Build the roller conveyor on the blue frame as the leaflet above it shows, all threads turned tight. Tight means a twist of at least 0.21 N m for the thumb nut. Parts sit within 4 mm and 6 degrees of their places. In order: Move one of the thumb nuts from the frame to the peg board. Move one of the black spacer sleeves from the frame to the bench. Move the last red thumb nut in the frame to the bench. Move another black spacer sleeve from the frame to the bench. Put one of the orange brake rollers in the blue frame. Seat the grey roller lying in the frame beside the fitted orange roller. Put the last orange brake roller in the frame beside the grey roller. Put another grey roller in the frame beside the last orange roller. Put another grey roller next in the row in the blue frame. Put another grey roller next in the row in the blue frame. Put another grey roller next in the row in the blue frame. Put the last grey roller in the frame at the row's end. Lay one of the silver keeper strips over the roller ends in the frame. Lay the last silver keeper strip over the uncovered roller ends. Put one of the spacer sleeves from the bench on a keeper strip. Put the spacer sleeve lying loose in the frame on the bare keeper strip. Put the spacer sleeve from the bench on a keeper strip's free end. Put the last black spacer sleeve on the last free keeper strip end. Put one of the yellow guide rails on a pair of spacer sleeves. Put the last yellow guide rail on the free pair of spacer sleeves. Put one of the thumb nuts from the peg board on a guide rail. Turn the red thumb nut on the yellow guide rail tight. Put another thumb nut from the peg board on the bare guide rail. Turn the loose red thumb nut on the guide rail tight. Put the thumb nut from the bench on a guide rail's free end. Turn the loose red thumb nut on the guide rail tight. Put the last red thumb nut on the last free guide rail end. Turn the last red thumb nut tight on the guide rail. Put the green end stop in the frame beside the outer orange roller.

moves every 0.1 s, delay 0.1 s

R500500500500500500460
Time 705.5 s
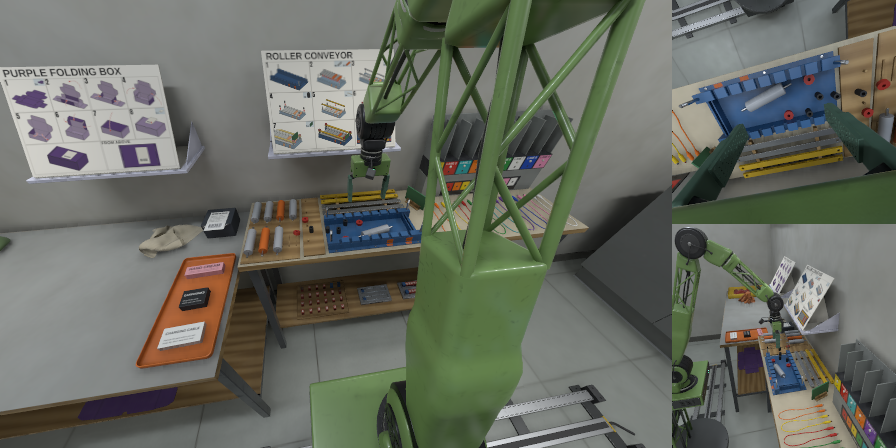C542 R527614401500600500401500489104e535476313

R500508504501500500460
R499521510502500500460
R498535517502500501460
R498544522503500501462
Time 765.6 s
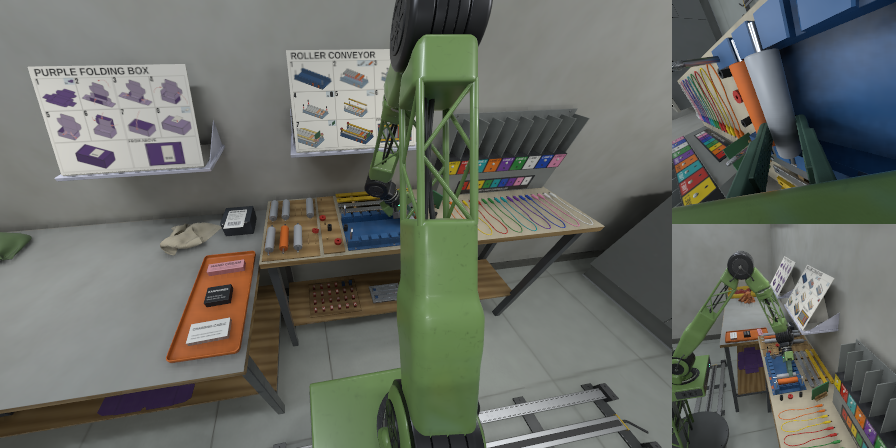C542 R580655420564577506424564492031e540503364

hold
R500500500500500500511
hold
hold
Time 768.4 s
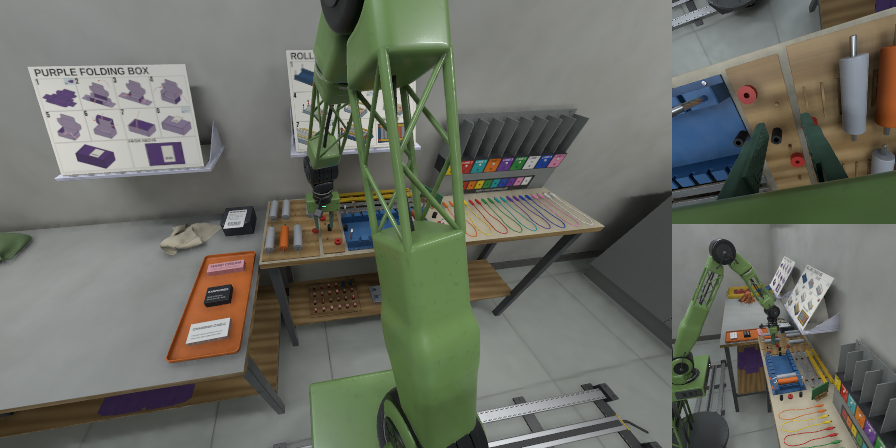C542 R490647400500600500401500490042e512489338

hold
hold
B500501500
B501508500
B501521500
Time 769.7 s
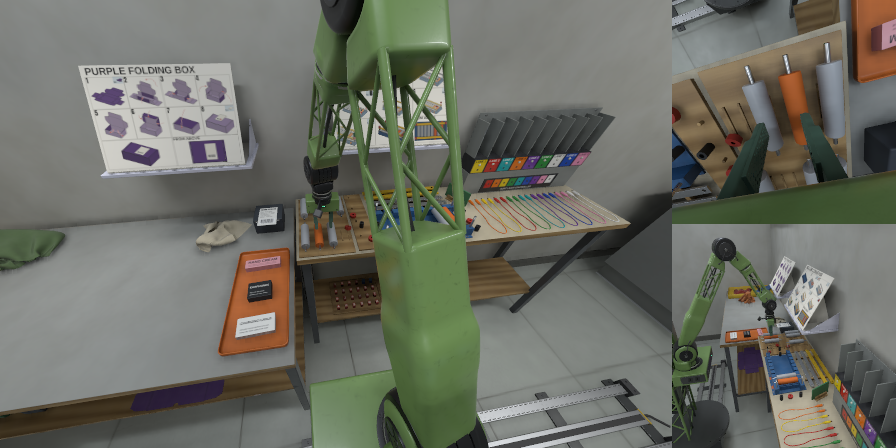C542 R490647401500600500401500490042e511489338

hold
hold
hold
hold
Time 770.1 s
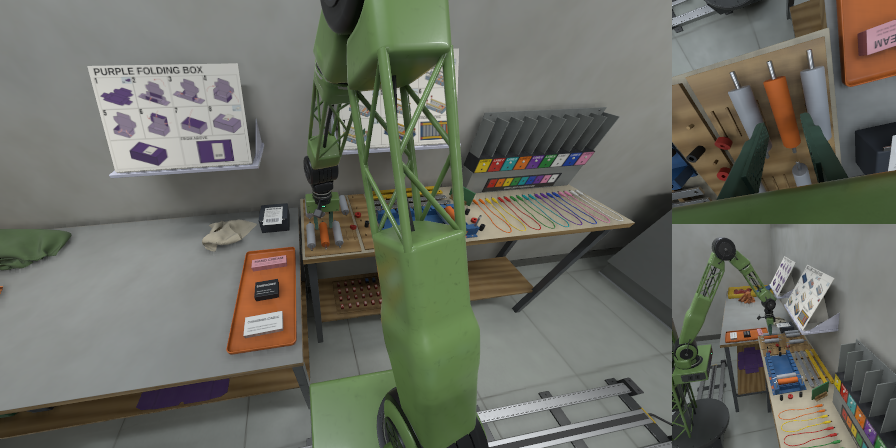C542 R490647400500600500401500490042e512489338

hold
hold
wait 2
R500510501
R499521502
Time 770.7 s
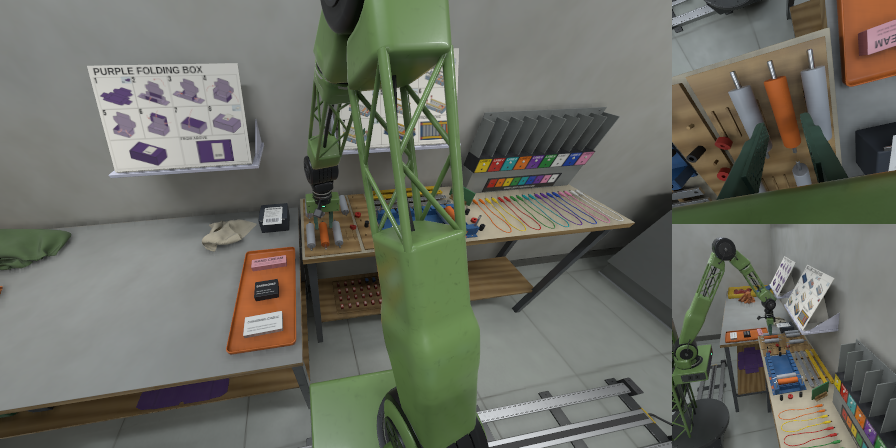C542 R490648401500600500401500490042e511490340

R499525503
R500521501
R500516500
R500511500
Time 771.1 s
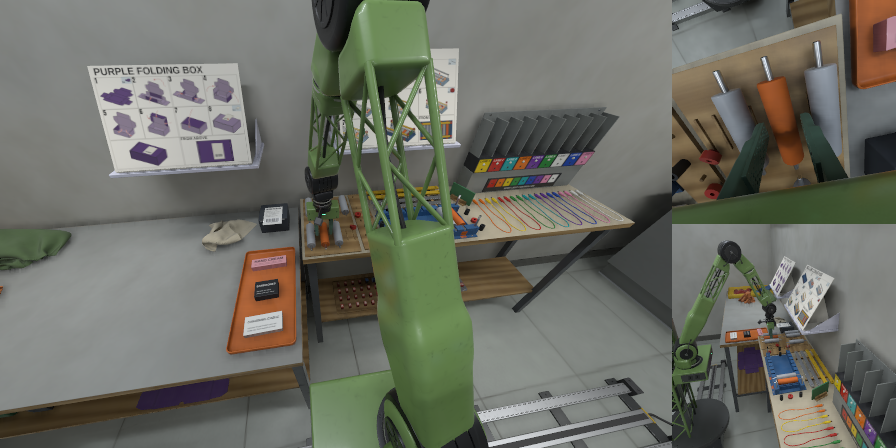C542 R490658401500600500401500490042e509494347

R500505500
hold
hold
hold
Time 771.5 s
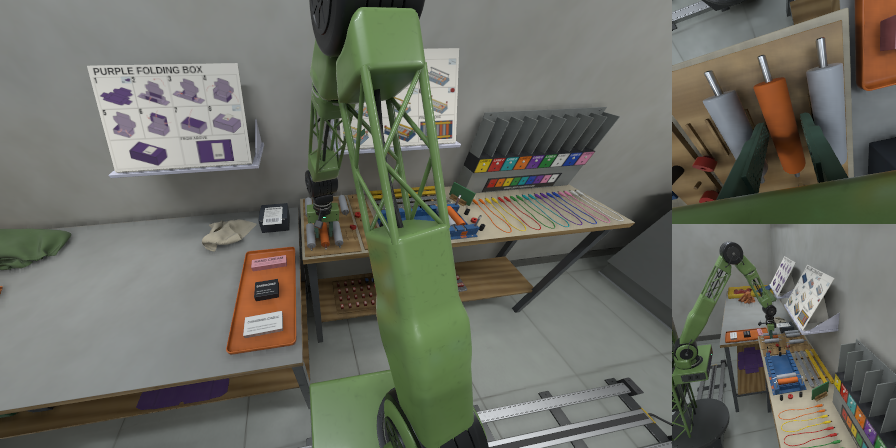C542 R490659401500600500401500490042e508495348

R500500500500500500480
hold
hold
hold
hold
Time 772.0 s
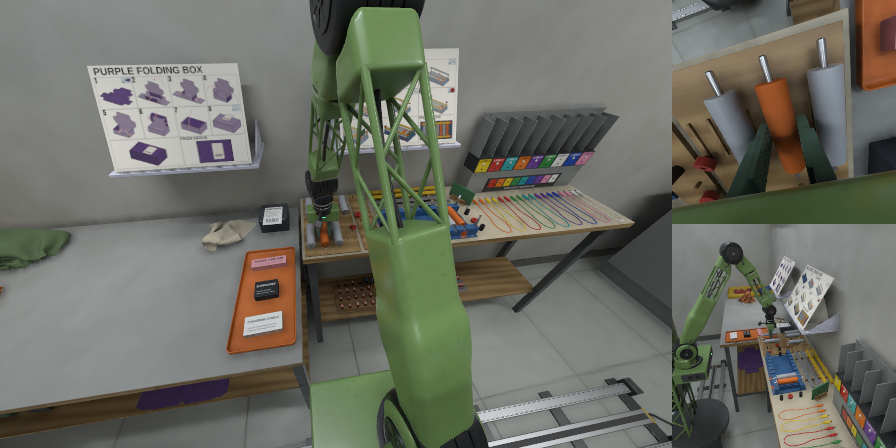C542 R490659401500600500401500490031e508495348

hold
R500497500
R502487500
R507476501500500498500
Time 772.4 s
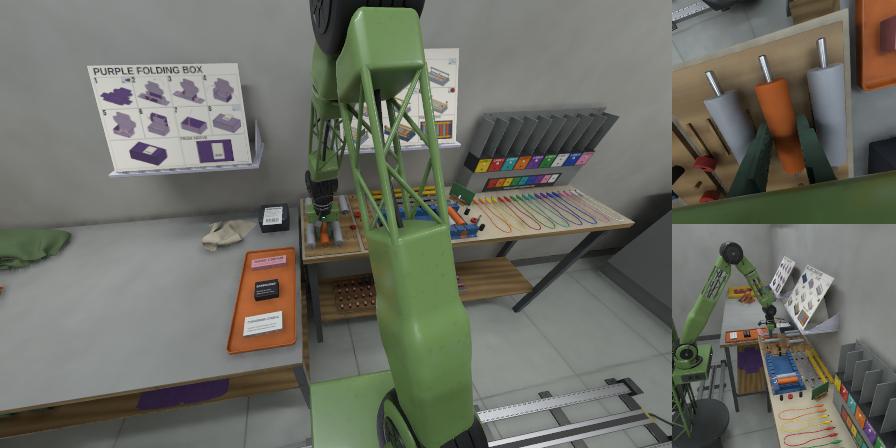C542 R490658401500600500401500490031e509494346

R522467504501500496500
R537466507501500493500
R549472508501500492500
R553480509501500491500
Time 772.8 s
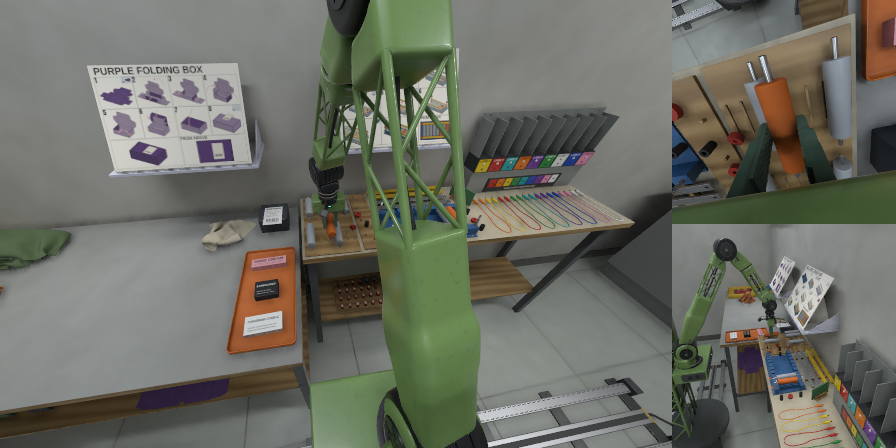C542 R501645403507600501401507490031e518487337

R557486510501500491500
R558488510501500491500
R558490511501500491500
R558489510502499491500
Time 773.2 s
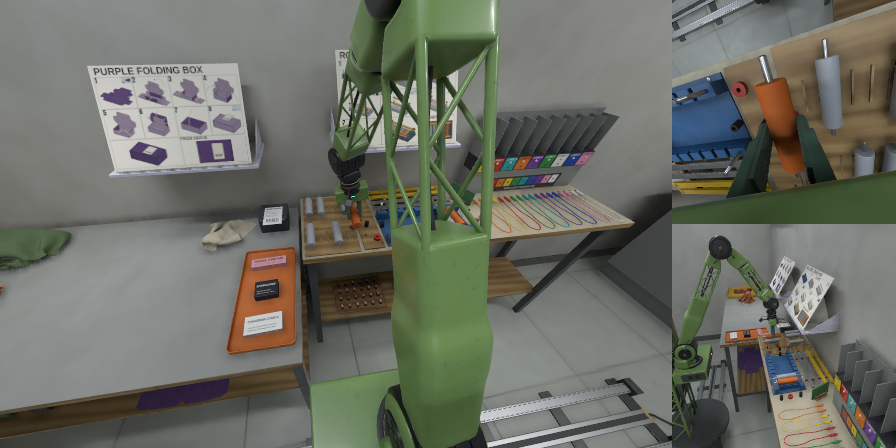C542 R526639406519598502402519490031e527485335

R558489510502499491500
R558489510501500491500
R557490510501500491500
R557490510501500491500
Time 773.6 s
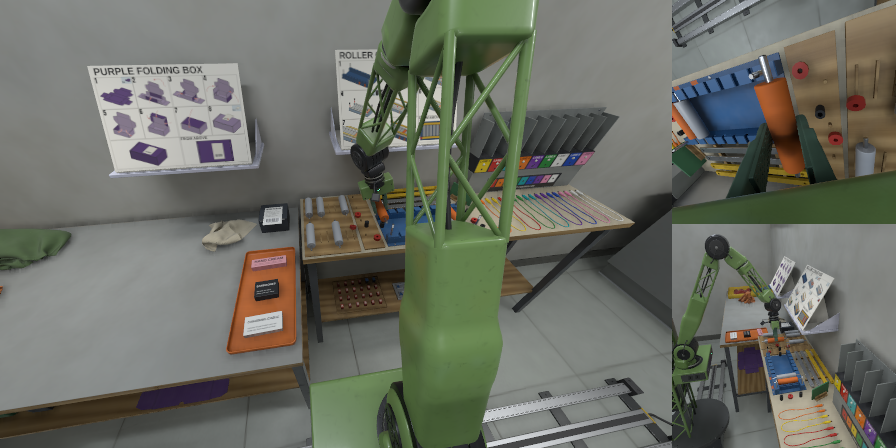C542 R551634410531595503405531490031e537484334

R558489510501500491500
R558489511501500490500
R558489510502500490500
R557492510502499491500
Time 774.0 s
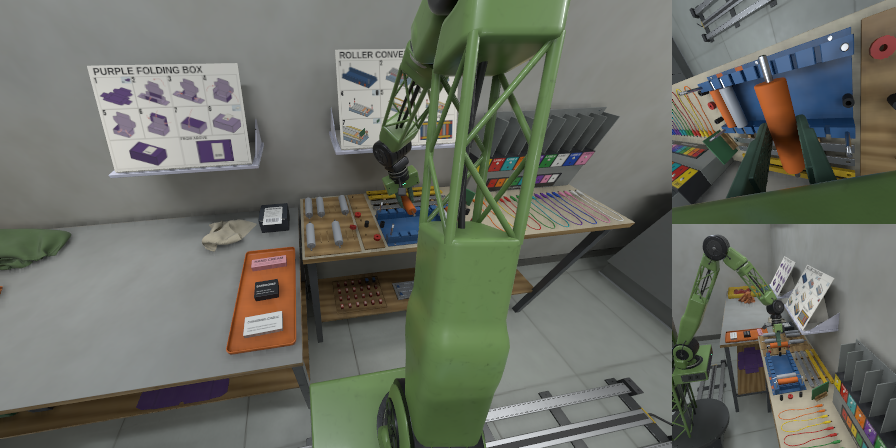C542 R576629413543590505410543491031e546485335

R557501510501499491500
R554512510501500490500
R543525508502500490500
R531535506502500491500
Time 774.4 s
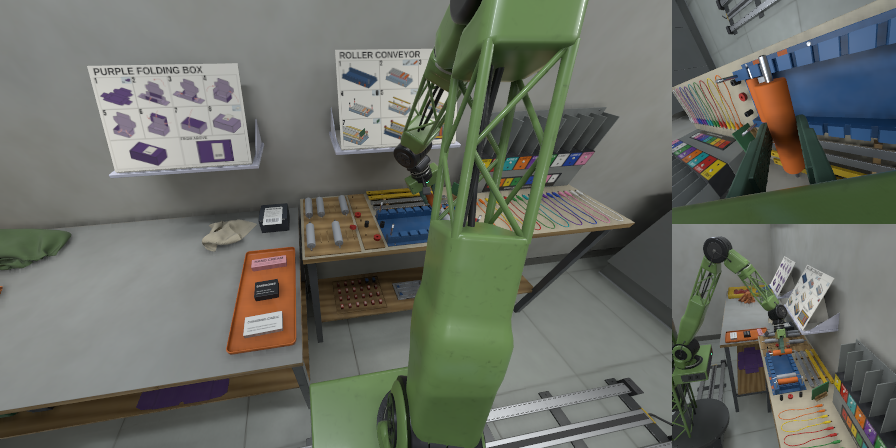C542 R599631416555584506417555491031e554489343

R521536504501499492500
R514531503500499494500
R508521502
R505514501500500498500
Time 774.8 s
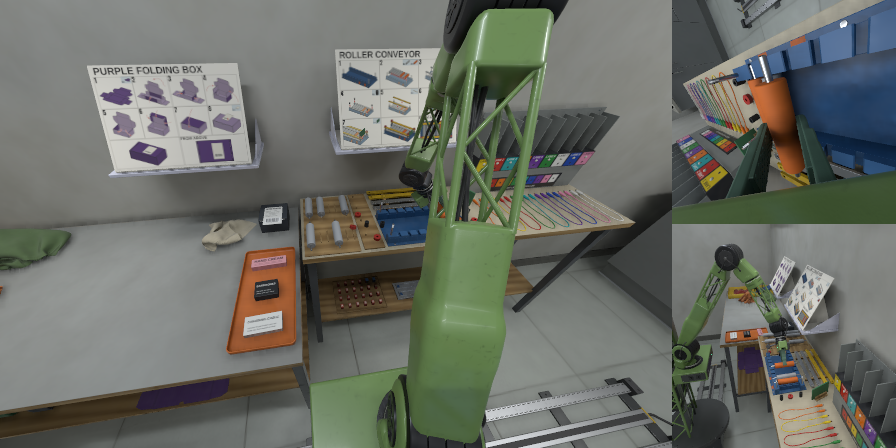C542 R608645418563578507423563491031e558497355

R502507500
hold
hold
R500499499
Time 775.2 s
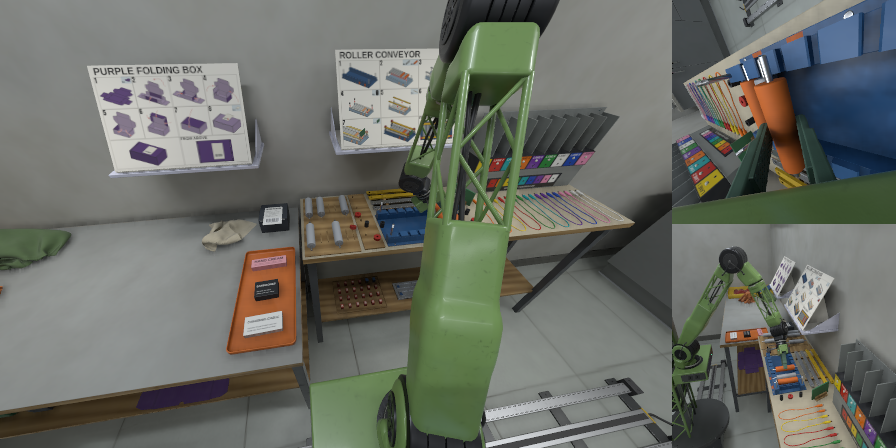C542 R609648418564577507424564491031e558499357

hold
hold
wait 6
R501507500
R502513500
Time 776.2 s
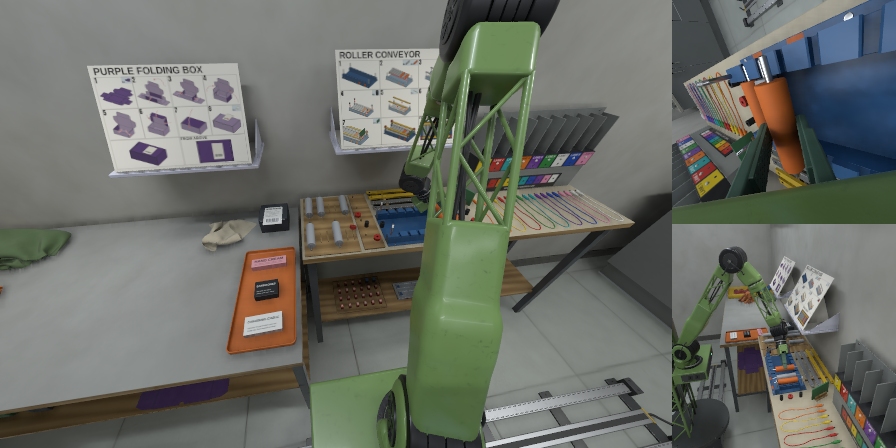C542 R609649418564577507424564491031e559499358

R502515500
R501511499
R500509500
R500507501
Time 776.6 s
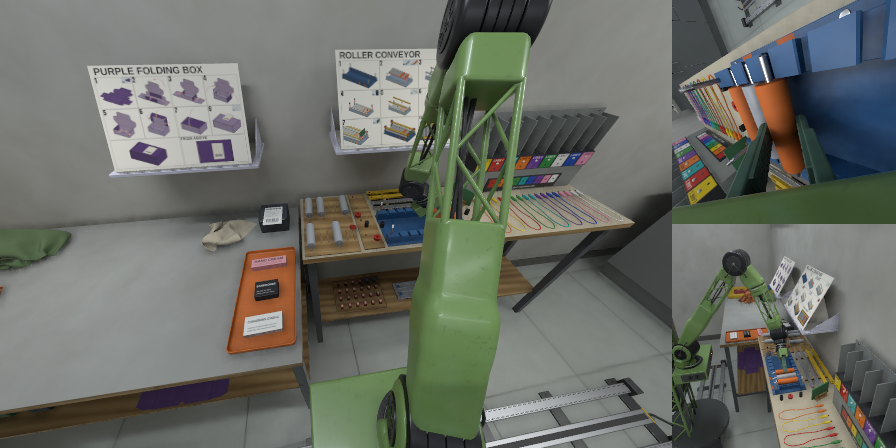C542 R610655418564577507424564491031e560502362

hold
hold
hold
R500500500500501500511
hold
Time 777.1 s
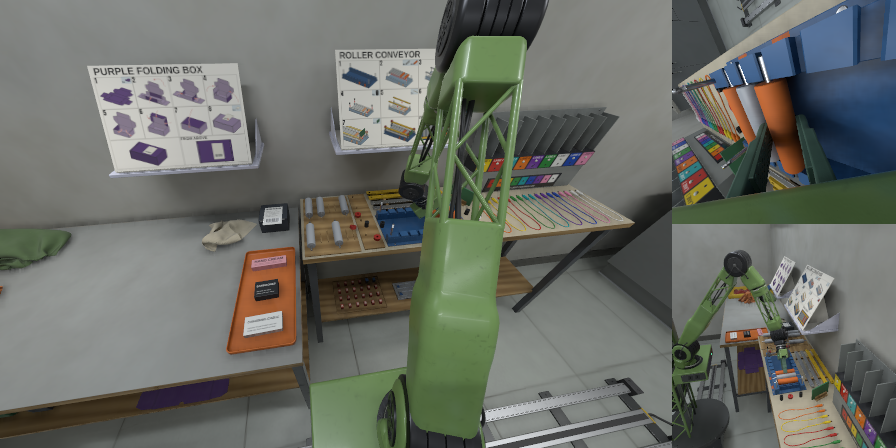C542 R610655418564577507424564491031e560503363

hold
hold
R497496499
R491487498
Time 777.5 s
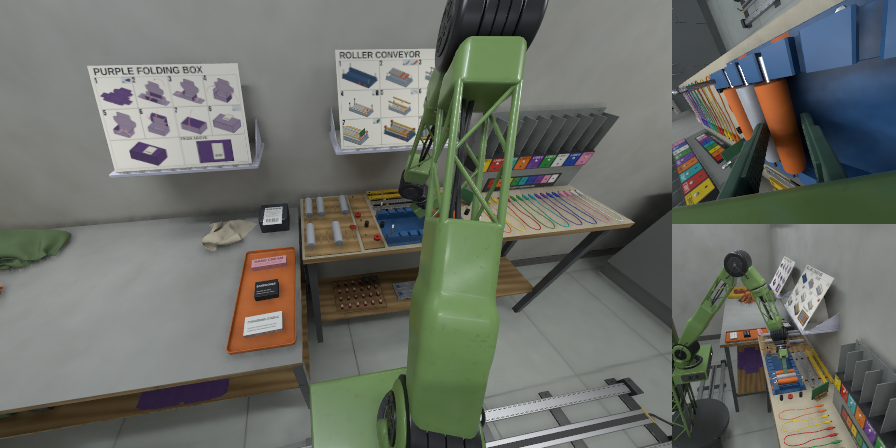C542 R610655418564577507424564492042e559503362

R482483490502499502500
R474488477504498505500
R464494475505497507500
R452497487505497509500
